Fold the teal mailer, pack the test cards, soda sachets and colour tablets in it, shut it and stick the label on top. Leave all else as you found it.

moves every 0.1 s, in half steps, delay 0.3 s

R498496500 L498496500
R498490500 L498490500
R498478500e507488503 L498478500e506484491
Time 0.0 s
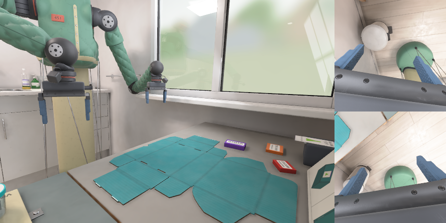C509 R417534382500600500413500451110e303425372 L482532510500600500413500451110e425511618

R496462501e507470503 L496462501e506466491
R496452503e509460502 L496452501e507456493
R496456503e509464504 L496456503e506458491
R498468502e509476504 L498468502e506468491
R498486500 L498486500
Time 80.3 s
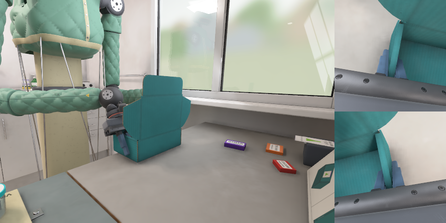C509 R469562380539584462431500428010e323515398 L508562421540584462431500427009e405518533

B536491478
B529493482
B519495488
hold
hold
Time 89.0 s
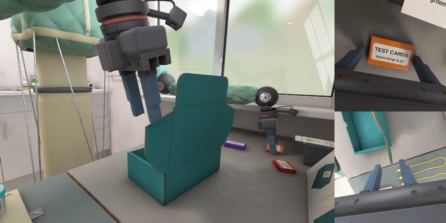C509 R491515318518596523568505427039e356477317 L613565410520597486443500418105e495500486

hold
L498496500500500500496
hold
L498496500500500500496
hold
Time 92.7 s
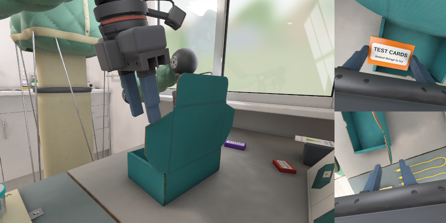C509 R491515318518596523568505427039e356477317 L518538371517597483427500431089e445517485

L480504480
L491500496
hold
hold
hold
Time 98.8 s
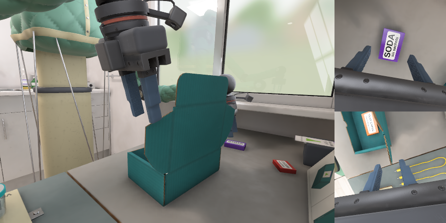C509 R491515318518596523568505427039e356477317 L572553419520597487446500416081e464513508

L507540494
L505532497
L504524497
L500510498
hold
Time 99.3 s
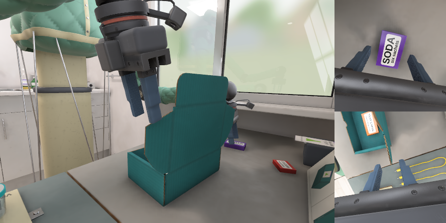C509 R491515318518596523568505427039e356477317 L574563418520597487446500416081e465513505

hold
L500496500500500498496
hold
L498496500500500500500
L498496500500500500496
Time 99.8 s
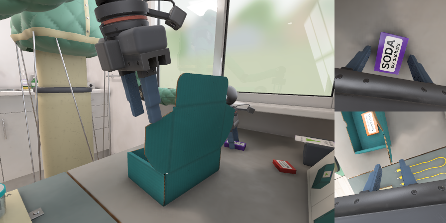C509 R491515318518596523568505427039e356477317 L574565417520597487446500416081e465513505

hold
L498496502500500500496
hold
L498496500500500500496
hold
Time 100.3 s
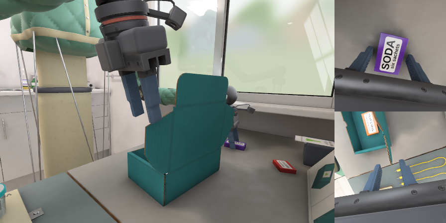C509 R491515318518596523568505427039e356477317 L574565417520597487446500416069e465513505

L498498500500500500496
hold
L498496500500500500496
hold
L498496500500500500496
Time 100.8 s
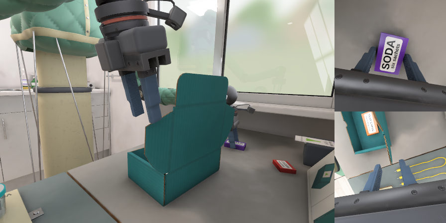C509 R491515318518596523568505427039e356477317 L574565417520597487446500416061e465513505

hold
L498496500500500500496
hold
L498496500500500498496
hold
L498496500500500500500
L496484499
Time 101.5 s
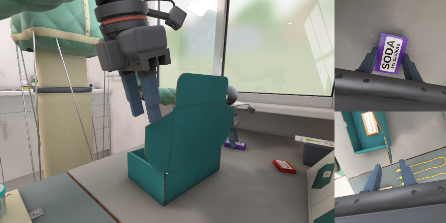C509 R491515318518596523568505427039e356477317 L574565417520597487446500416053e465513505

L491462494500504500500e505500487
L476442480500506500500
L454432464500508500500
L434430458500510500500
L423436463500512500500
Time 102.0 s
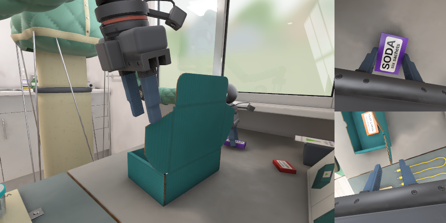C509 R491515318518596523568505427039e356477317 L573561416520597486444500417052e464513504

L413442465500512500500
L407448466500510500500
L410458457500510500500
L412470447500510500500
L414480436500512502500
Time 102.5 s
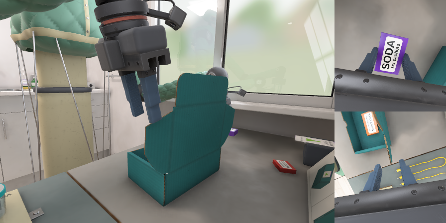C509 R491515318518596523568505427039e356477317 L555544406519597485437500423052e457515505

L417486431500512502500
L423488430500510500500
L420488428498508500500
L422490428
L425494421500502500500
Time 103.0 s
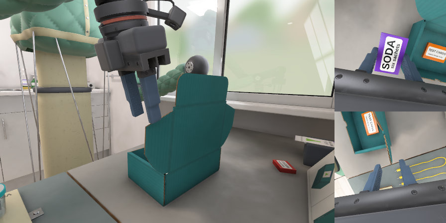C509 R491515318518596523568505427039e356477317 L532539391517597483429500429052e449517498

L437498421500502500500
L447500421
L462502432
L471502447
L481500465
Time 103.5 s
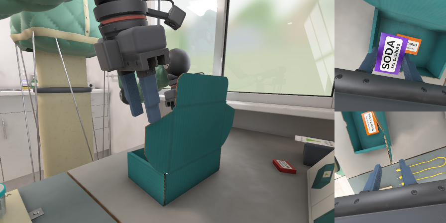C509 R491515318518596523568505427039e356477317 L513537370517597483427500432052e443518484

hold
hold
hold
hold
hold
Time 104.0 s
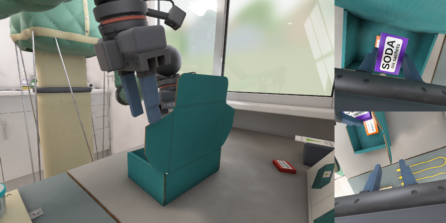C509 R491515317518596523568505427039e356477317 L508538360517597482427500432052e441517478

L503498504
hold
hold
hold
L501522504
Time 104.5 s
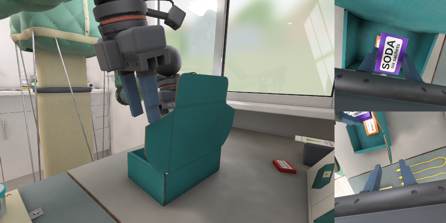C509 R491515317518596524568505427039e356477317 L508538360517597482427500432052e441517478

L500550502
L498568502
L498568502
L501562504
L501552504
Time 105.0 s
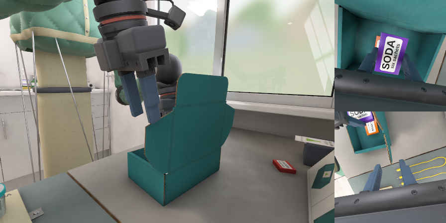C509 R491515318518596523568505427039e356477317 L508548360516597483427500432052e440517480

L500538502
L500526502500500500512
L500514502
hold
hold
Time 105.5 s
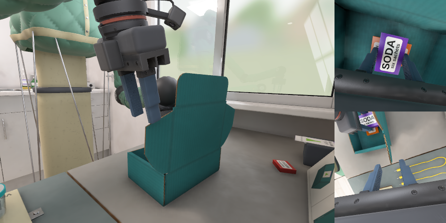C509 R491515318518596523568505427039e356477317 L508561360517597482427500432056e439518482

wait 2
L498492502
L498464502
L501430504
L506404507
L514400518
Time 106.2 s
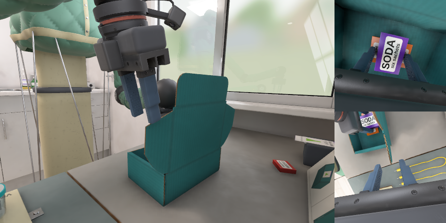C509 R491515318518596523568505427039e356477317 L508559360516597483427500432064e439518482

L533418542
L553446569
L566474585500498500500
L571484588500496500500
L569490590500492500500
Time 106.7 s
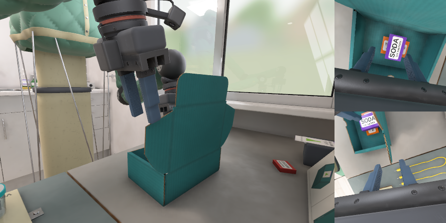C509 R491515317518596524568505427039e356477317 L514538368517597482427500432064e444517484

L569490590500488500504
L569490588500484500500
L569488588500484500508
L569490588500486500500
L571490590502486500503
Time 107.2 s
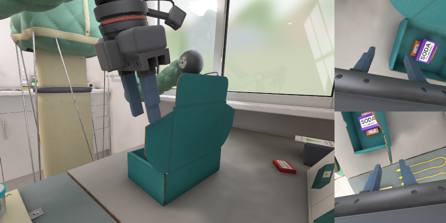C509 R491515318518596523568505427039e356477317 L533535391518597483433500426068e450517497

L571490588502484500500
L574488581500484498503
L581490549500484498500
L591492508500484500503
L586494462500486500500
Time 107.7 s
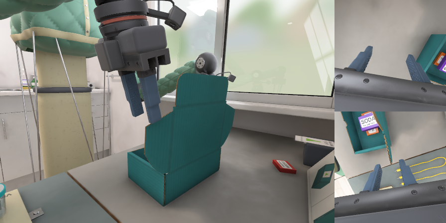C509 R491515318518596523568505427039e356477317 L552533413520597486444500417078e456515507

L578496433502486500503
L575496419502484498500
L575494417500484498504
L573494420500486498500
L572500420500486498500
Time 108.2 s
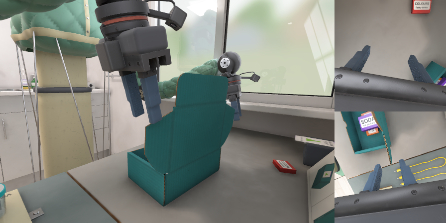C509 R491515318518596523568505427039e356477317 L575533404521597490456500410084e471511491

L558524423500486500500
L542548426500484500500
L518566439500486498500
L503572453498488498500
L495566464498490498500
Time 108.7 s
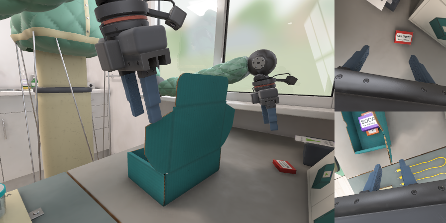C509 R491515318518596523568505427039e356477317 L592539383522597493469500405088e484503469

L495548476500492498500
L495526487
hold
hold
hold
